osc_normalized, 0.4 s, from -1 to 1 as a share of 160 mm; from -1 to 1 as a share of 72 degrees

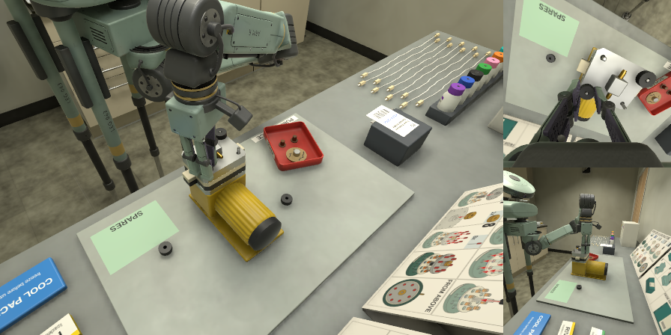R 603 -215 180, 0 0 -100, -18 98 0, 23. Base. Camera 879 -473 574, -38 56 -74, 81 58 2

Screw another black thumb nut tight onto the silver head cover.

[0.004, 0.004, -0.001, 0.002, 0.005, -0.600, 0.78, 0.000, 0.000, 0.000]
